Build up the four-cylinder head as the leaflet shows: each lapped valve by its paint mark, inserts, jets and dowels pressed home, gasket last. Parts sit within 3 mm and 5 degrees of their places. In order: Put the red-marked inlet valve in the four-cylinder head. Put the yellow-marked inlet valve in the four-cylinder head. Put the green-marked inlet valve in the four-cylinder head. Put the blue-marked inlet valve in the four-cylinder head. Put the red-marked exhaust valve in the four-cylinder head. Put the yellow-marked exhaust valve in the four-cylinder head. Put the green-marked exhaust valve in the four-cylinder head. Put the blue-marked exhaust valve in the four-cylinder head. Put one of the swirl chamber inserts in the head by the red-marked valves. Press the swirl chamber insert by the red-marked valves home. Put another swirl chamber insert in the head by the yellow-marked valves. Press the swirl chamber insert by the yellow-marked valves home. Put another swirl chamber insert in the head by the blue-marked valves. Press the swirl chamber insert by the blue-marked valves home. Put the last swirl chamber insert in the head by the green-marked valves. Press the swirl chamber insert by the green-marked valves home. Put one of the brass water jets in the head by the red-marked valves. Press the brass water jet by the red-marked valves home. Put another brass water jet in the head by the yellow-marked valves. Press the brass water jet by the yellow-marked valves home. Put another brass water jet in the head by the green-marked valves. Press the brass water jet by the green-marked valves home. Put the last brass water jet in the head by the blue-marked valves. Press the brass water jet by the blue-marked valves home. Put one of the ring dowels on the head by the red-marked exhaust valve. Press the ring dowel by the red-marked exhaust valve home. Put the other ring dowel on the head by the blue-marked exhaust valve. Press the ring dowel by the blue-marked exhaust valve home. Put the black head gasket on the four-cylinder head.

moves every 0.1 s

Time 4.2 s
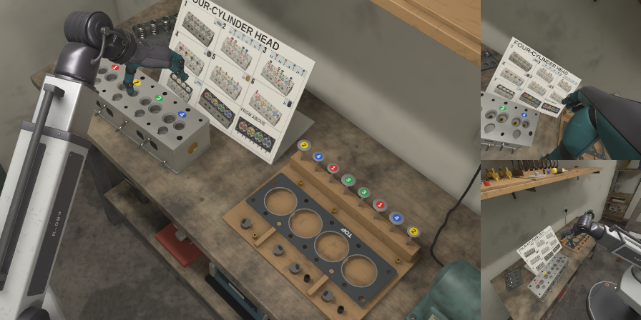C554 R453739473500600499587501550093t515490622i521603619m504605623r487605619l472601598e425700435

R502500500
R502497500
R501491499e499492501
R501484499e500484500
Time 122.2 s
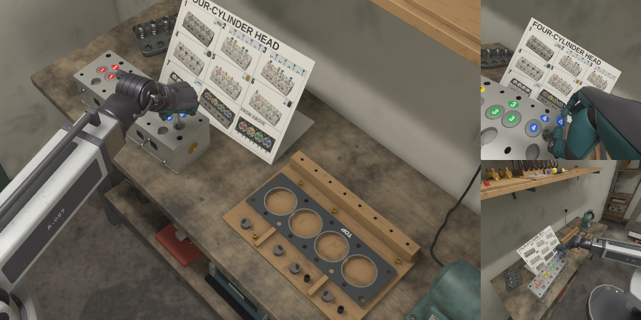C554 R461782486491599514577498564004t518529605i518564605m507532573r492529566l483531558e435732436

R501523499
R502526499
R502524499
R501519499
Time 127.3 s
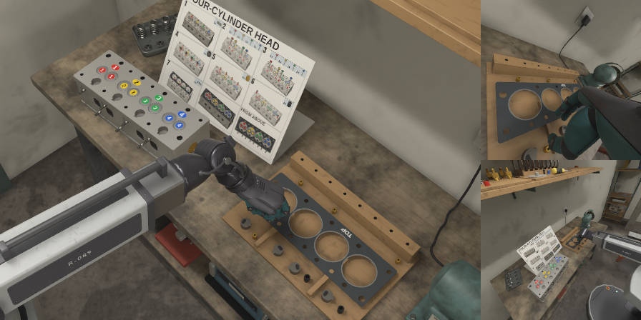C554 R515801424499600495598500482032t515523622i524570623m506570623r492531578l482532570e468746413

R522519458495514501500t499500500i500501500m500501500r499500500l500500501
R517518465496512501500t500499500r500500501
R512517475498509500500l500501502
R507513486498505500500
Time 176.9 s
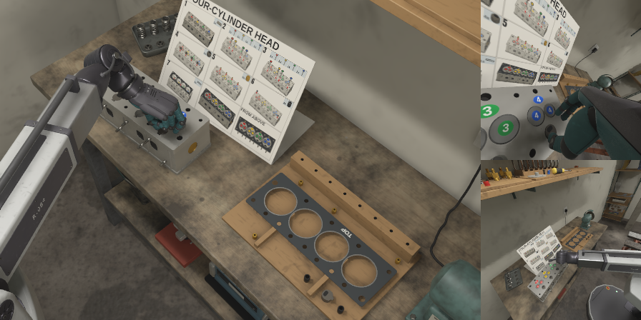C554 R454790481505599488599493486033t515524622i524571623m506572623r491531578l482532571e417739463

R504503499
hold
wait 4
R502502500
Rt500502500
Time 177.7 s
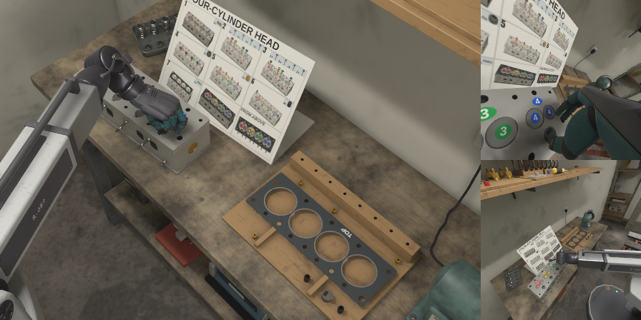C554 R455790481506599489599492486034t515523622i524571623m506572623r491531578l482532571e418740463

R502502501t500502500
hold
hold
R501502500
R499501500500500501500
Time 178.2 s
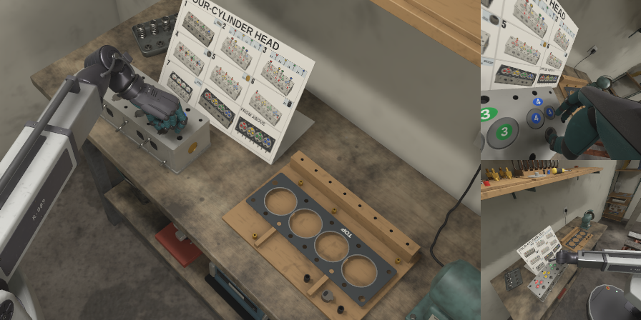C554 R455790482506599489599492486033t514523622i524571623m506572623r491531578l482532571e418740463

R497500500500500503500t502503499
R494500500501500505500t502501500
R493500500501500505500
R495501500500500504500t500498500
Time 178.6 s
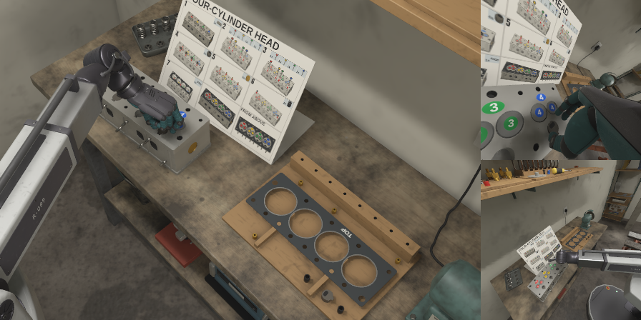C554 R452790482500599490599499486031t515525622i524571623m506572623r491531578l482532571e417738463

R498503500
hold
hold
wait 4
R504498499500500499500
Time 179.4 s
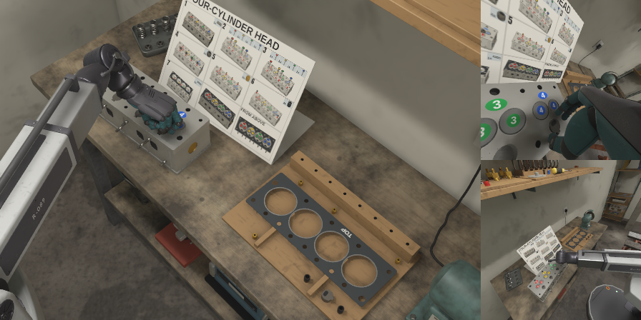C554 R451791482499599489599499486033t515523622i524571623m506572623r491531578l482532571e417739463

R507496498500500497500
R509497498500500495500
R509499498499500494500
R507501498499500496500
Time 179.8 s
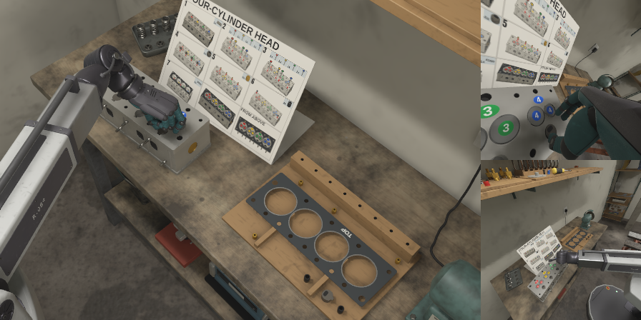C554 R454790481505599489599493486033t515523622i524571623m506572623r491531578l482532571e417739463

R504503499
hold
hold
Rt500501501
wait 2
R502502500
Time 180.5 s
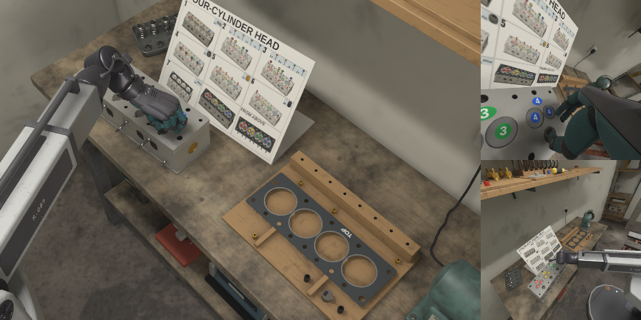C554 R455790481506599489599492486033t515523622i524571623m506572623r491531578l482532571e417740463

R502502501
hold
hold
R501502500
R499501500500500501500
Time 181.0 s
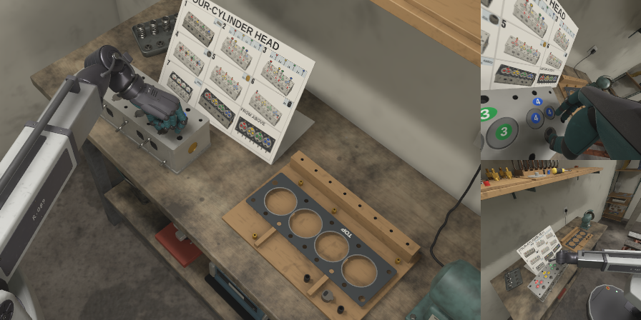C554 R455790481506599489599492486033t514523622i524571623m506572623r491531578l482532571e417740463

R497500500501500503500t502501500
R494500500501500505500
R493500500501500505500
R495502500500500504500t500499500
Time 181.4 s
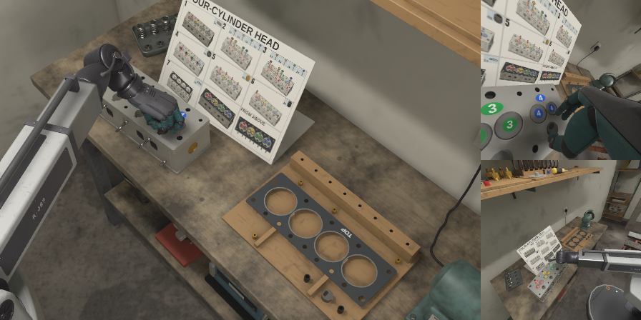C554 R452790482501599490599498485032t516524622i524571623m506572623r491531578l482532571e417738463

R498503500
hold
R501500499501500501500
R501500499
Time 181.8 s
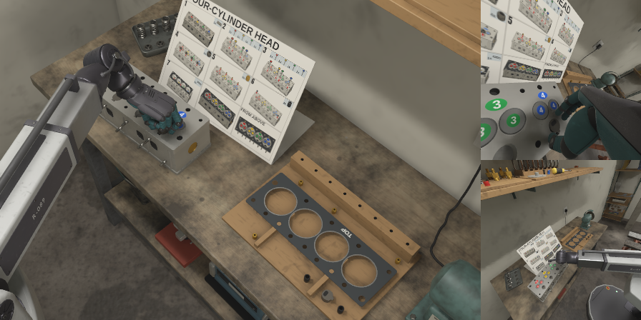C554 R451791482499599490599500486033t515524622i524571623m506572623r491531578l482532571e417739463

hold
hold
hold
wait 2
R504498499499500498500
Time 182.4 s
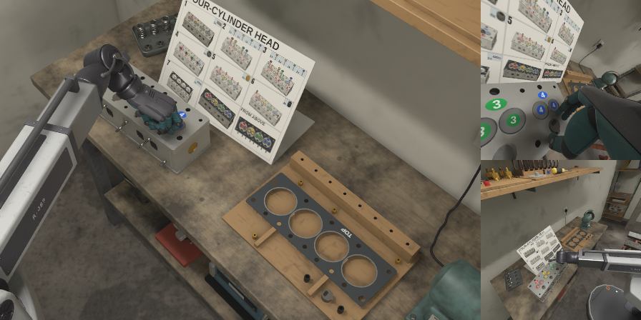C554 R451791482499599490599500486033t515524622i524571623m506572623r491531578l482532571e417739463

R507496499499500496500
R509497499499500495500
R510499498499500494500
R507501498
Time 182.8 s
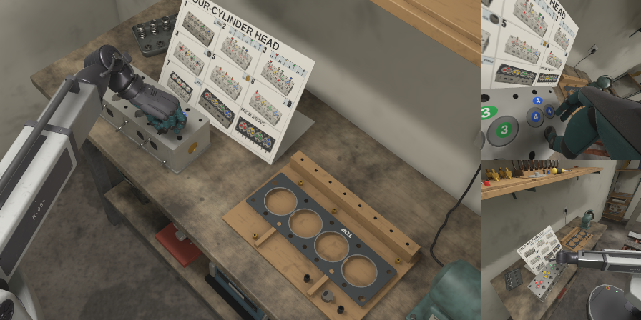C554 R455790481506599488599492486033t515524622i524571623m506572623r491531578l482532571e417739463

R504503499
hold
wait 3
R502502500
R502502501t500502499
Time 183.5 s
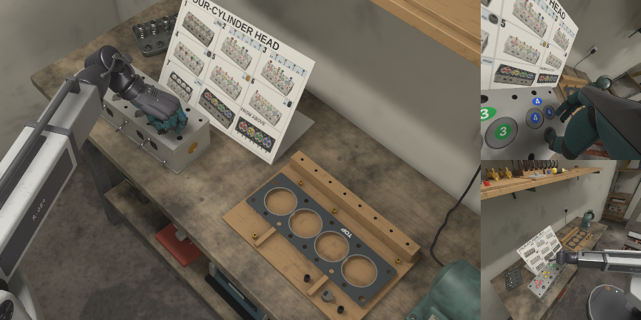C554 R455790481506599489599492486034t515523622i524571623m506572623r491531578l482532571e418740463

hold
R502502501t500502500
Rt501503500
R501501500
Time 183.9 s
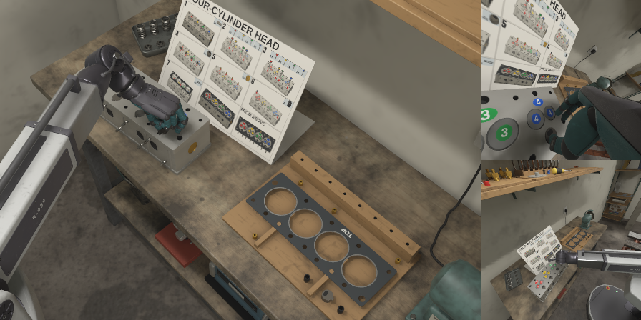C554 R455790482506599488599492486034t513522622i524571623m506572623r491531578l482532571e418740464

R499500500500500501500t502503500
R496500500501500503500
R494500499501500505500t502501500
R493500499501500505500t501499500
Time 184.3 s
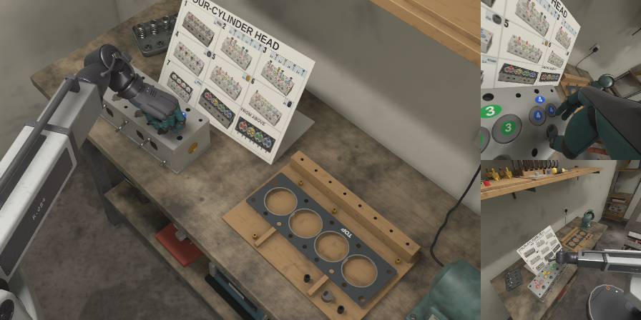C554 R453790482502599489599496486031t515525622i524571623m506572623r491531578l482532571e417739463

R495501500501500504500t500499500
R498503500
hold
R501501499500501501500t500499500
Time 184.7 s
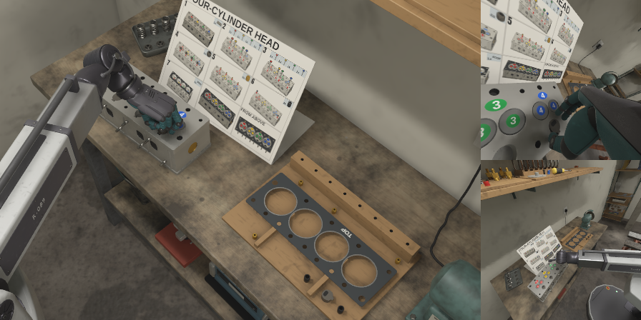C554 R451791482499599490599499486032t515524622i524571623m506572623r491531578l482532571e417739463

hold
hold
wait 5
R504498499500500498500
R506496499499500496500
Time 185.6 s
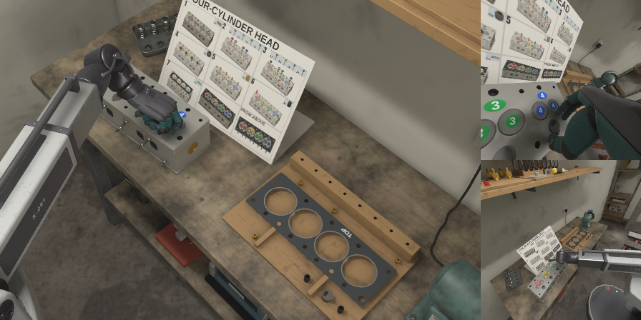C554 R452791482500599490599499485033t515523622i524571623m506572623r491531578l482532571e418739463

R508497499499500495500
R509498499499500494500
R507501498
R504503499
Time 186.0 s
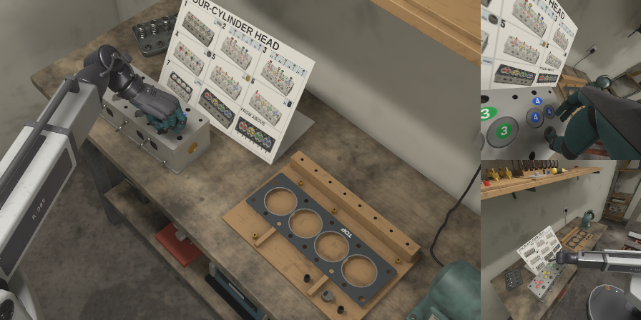C554 R455790481506599489599492485033t515523622i524571623m506572623r491531578l482532571e417740463

hold
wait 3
Rt500501500
R502501501
hold
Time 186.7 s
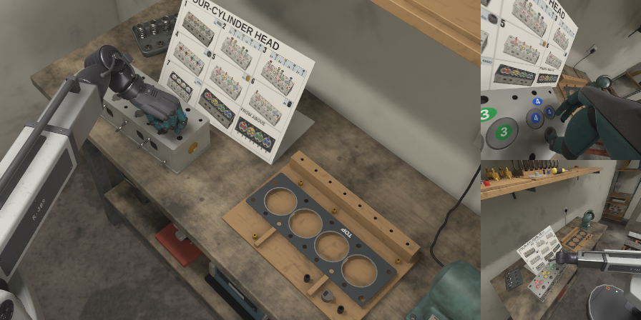C554 R455790481506599489599492485034t514523622i524571623m506572623r491531578l482532571e418740463

R502502501t500502501
Rt501502501
R501501500
R499501500500500501500
R497500500500500503500t502502500
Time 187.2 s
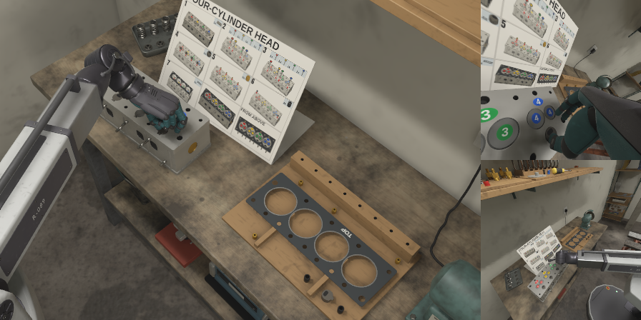C554 R455790482506599489599492485033t514524622i524571623m506572623r491531578l482532571e418740464

R494500500501500505500
R493501499501500505500t501499500
R495502499501500504500
R498502500
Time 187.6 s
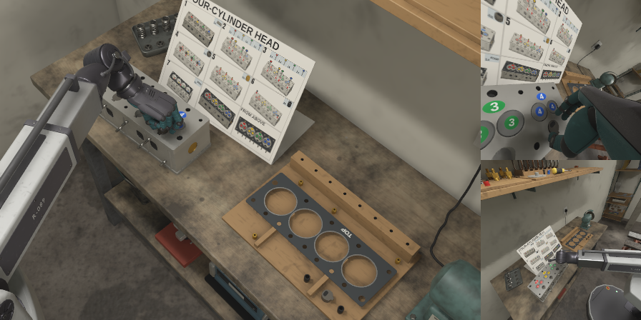C554 R452790482499599490599499485032t515525622i524571623m506572623r491531578l482532571e417738463

hold
hold
R501500499
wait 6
R504498499500500499500
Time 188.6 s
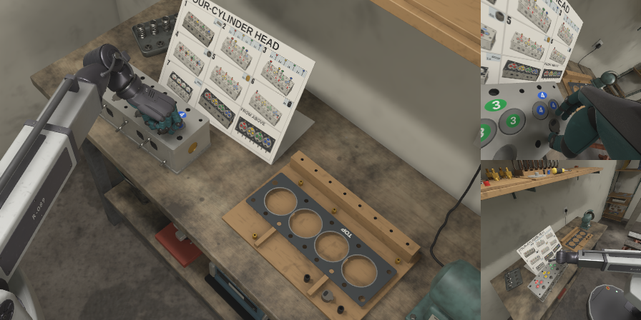C554 R451791482499599490599500485032t515524622i524571623m506572623r491531578l482532571e417739463

R507497499499500497500
R509497498499500495500
R509499498499500494500
R507501498
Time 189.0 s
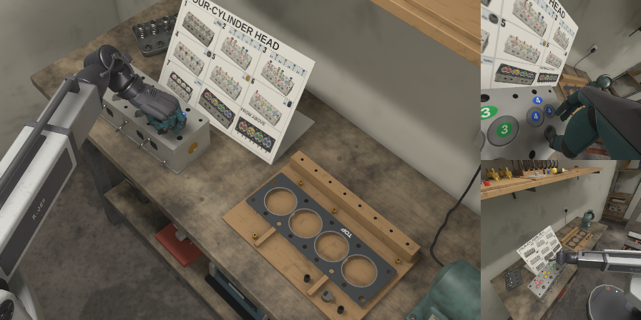C554 R455790481506599489599492485033t515524622i524571623m506572623r491531578l482532571e417739463

R504503499500500498500
Rt500500499
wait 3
Rt500502500
hold
R502502500
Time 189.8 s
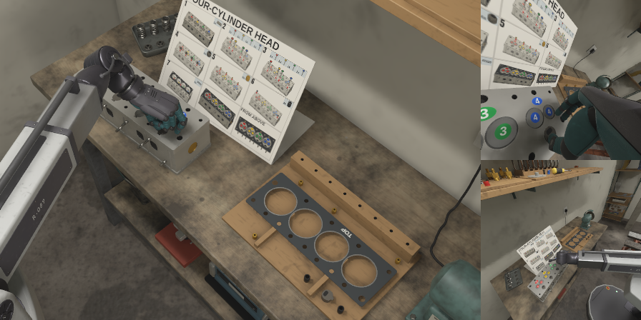C554 R455790481507599489598492485034t515522621i524571623m506572623r491531578l482532571e417740463

R502502501
R502502501t500503500
R502502501t500503501
Rt501503501
hold
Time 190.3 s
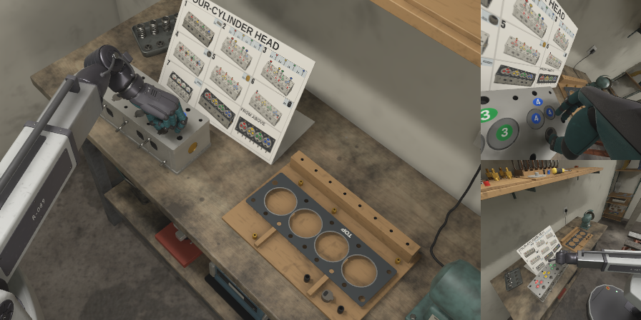C554 R455790482507599489599492485034t513523622i524571623m506572623r491531578l482532571e417740464

R500501500500500501500t502503500
R497500500500500503500t503503500
R494500500501500505500
R492501499501500506500t502500500
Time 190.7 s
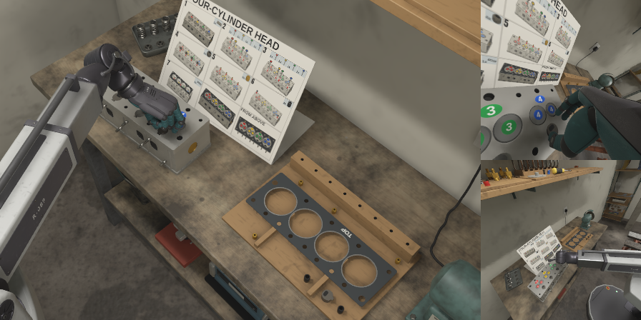C554 R453790482503599489599496485031t516526622i524571623m506572623r491531578l482532571e417739463

R495502499t500498499
R498502500500500502500
R500502500t499498500
hold
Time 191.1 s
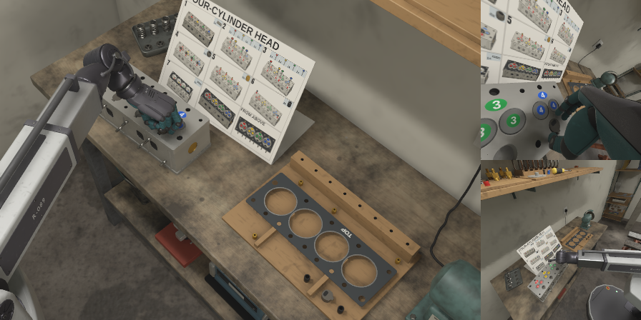C554 R451791482499599490599500485033t515524622i524571623m506572623r491531578l482532571e417739463

hold
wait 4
R504498499500500499500
R507496499500500497500
R509497498499500495500
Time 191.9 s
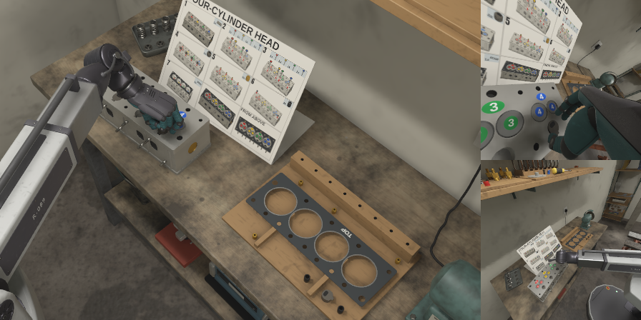C554 R452790482501599490599498485033t515523622i524571623m506572623r491531578l482532571e418738463

R509499498499500494500
R507501499500500496500
R504503499500500498500
Rt500501500
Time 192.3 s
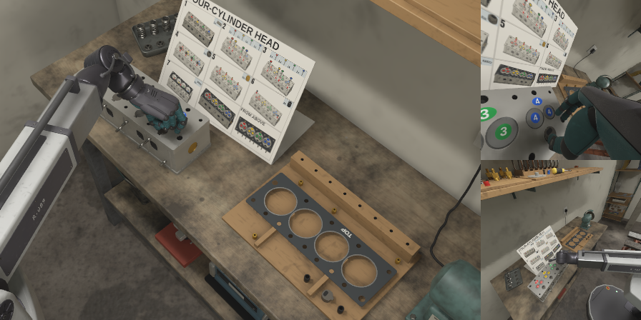C554 R455790481506599489599492485034t515522622i524571623m506572623r491531578l482532571e417740463

hold
Rt500502500
hold
Rt500503500
R502502499
hold
R502502500
Rt500504499
R502502501
hold
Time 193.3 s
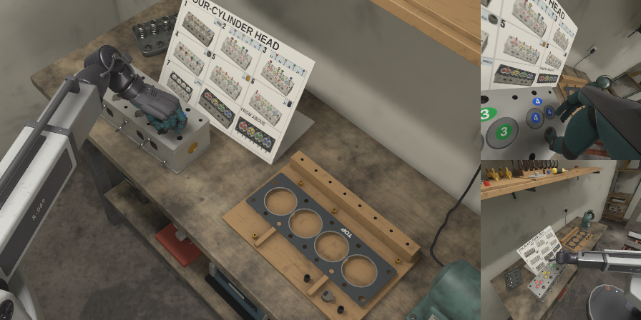C554 R455790481506599489599492485033t514523622i524571623m506572623r491531578l482532571e417740463

hold
Rt501503500
R500500500500500501500
R497499500500500503500
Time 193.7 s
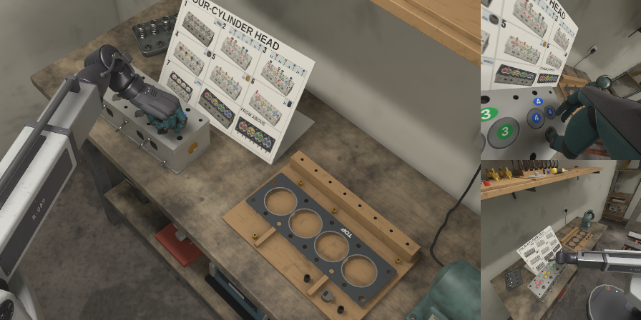C554 R455790482506599489599492485031t515525622i524571623m506572623r491531578l482532571e417740463

R494500500501500505500t501501500
R492501500501500506500t500498500
R495502499501500504500
R498502499500500502500
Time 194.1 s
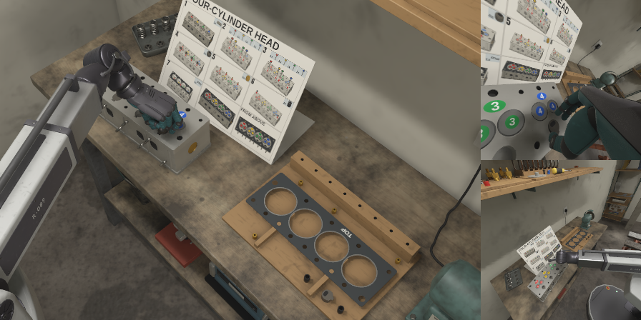C554 R452790482500599490599499485032t515525622i524571623m506572623r491531578l482532571e417738463

R500502500t500499500
R501501500500500501500
hold
hold
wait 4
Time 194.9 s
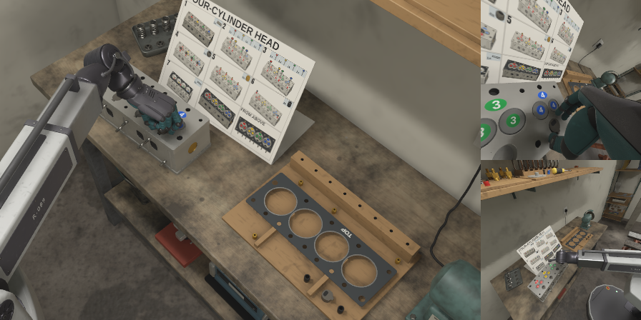C554 R451791482498599490599500485032t515524622i524571623m506572623r491531578l482532571e417739463

R502496499
R504492498500500499500
R508493494500500497500
R512498490499500496500
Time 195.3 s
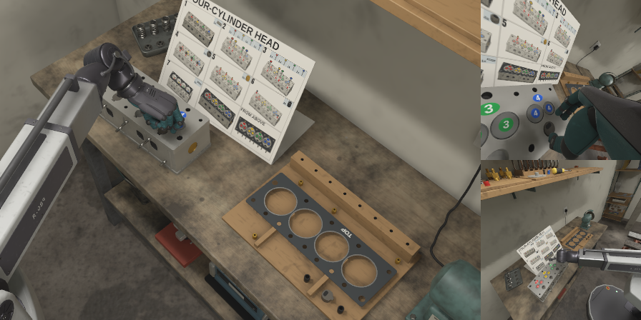C554 R453789480501599490599497485033t515524622i524571623m506572623r491531578l482532571e418737462

R514500488499500496500
R513500488499500495500
R509502492
R505504496
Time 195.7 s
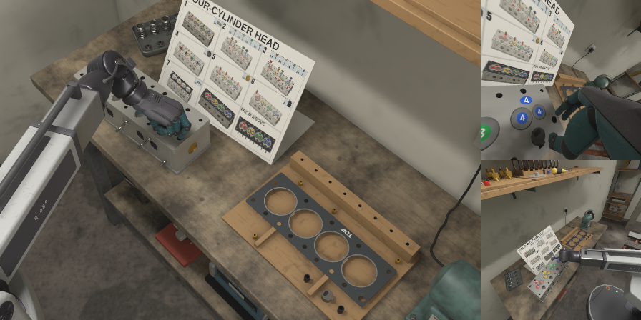C554 R458789476506599488599492485033t515524622i524571623m506572623r491531578l482532571e419739458

R503504498
R501504499
hold
hold
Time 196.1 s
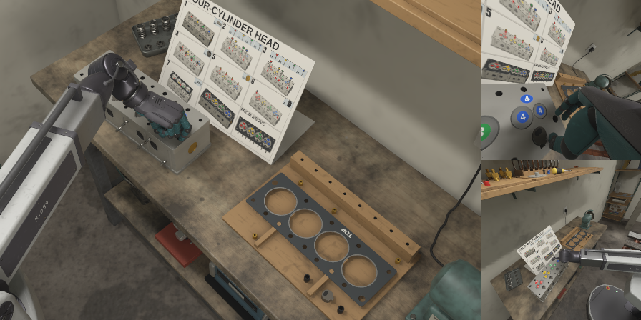C554 R458791476506599488599492485033t515524622i524571623m506572623r491531578l482532571e419740458

hold
R501500500
R500500501
R499500501
R499500500
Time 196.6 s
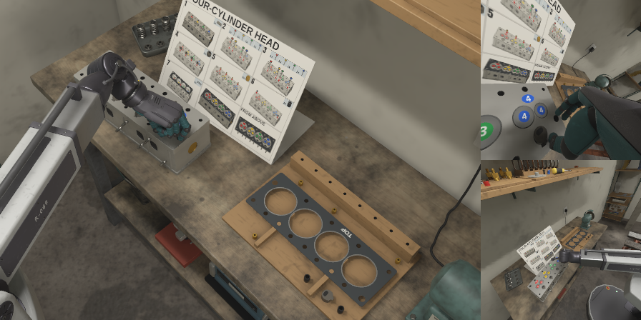C554 R457791476506599488599492485032t515524622i524571623m506572623r491531578l482532571e419740458

R499500500
hold
R500500500
R500500500
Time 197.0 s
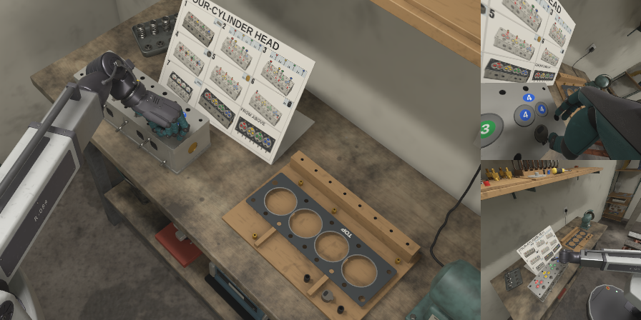C554 R457791476506599488599492485032t515524622i524571623m506572623r491531578l482532571e418740459

R499500500
hold
R500500500
hold
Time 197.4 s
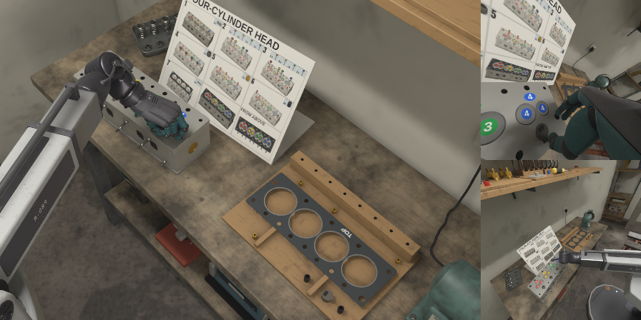C554 R456791476506599488599492485032t515524622i524571623m506572623r491531578l482532571e418740459

hold
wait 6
R501499503
R500497507
R500498510
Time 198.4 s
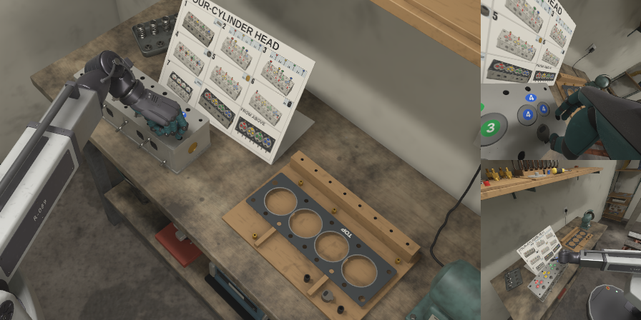C554 R456790478506599488599492485032t512524621i524571623m506572623r491531578l482532571e418740460

R500500511
R500502507
R501502503
R501502500
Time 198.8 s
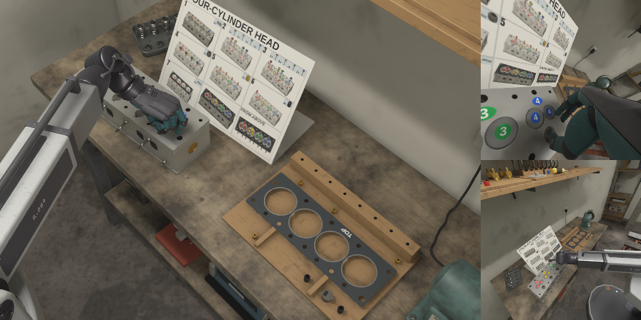C554 R455790481506599488599492485032t514524621i524571623m506572623r491531578l482532571e417740463

hold
hold
Rt501499501
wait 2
Rt501498501
R502501500500500499500
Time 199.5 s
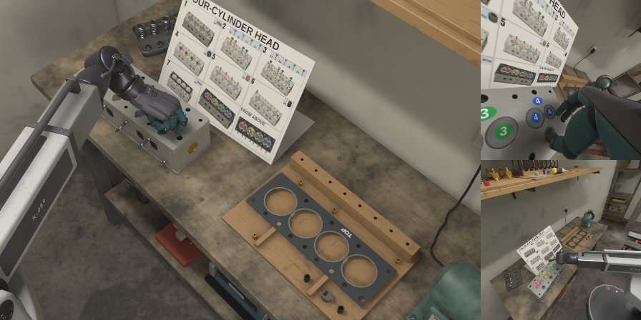C554 R455790481506599488599492485032t515524622i524571623m506572623r491531578l482532571e418740463

hold
R501501501t502498501
hold
hold
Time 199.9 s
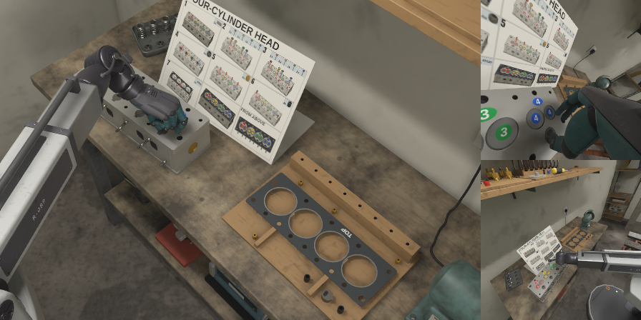C554 R455790481507599488599491485032t514524622i524571623m506572623r491531578l482532571e417740464

hold
R502500497
R502499494t503498500
R502499490
R503500487
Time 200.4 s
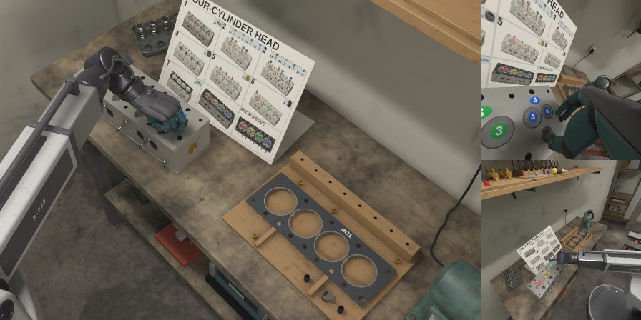C554 R455790479507599488598491485034t517522622i524571623m506572623r491531578l482532571e417740461

R503501490t499501499
R502502495
Rt498501500
hold
